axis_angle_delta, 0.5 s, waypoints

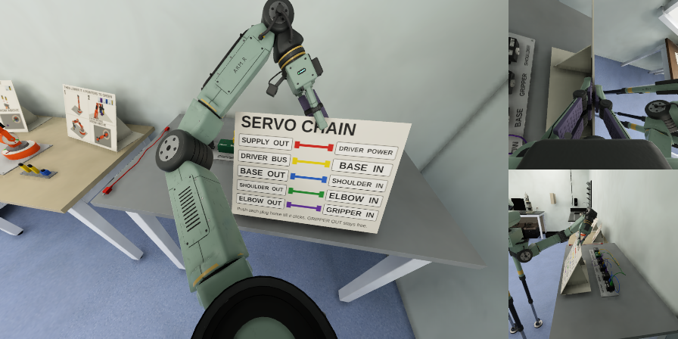R 647 -105 283, -43 -53 -73, -88 4 48, 2. Base. Camera 238 10 502, 71 9 -70, 12 -99 0

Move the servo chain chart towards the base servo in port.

position: 0.7 10.7 -1.7; rotation: 0.76 0.56 0.33 0.4; gripper: 0.0
base: 0.0 0.0 0.0
